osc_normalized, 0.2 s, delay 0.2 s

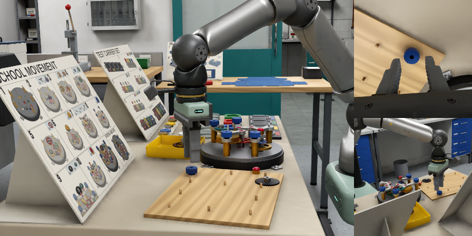R 504 352 52, 0 0 -100, 38 -92 0, 34. Base. Camera 411 1383 337, 12 -97 -19, -99 -12 -2

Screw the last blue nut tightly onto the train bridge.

[-0.001, 0.000, -0.002, 0.000, 0.000, 0.000, 0.37, 0.000, 0.000, 0.000]
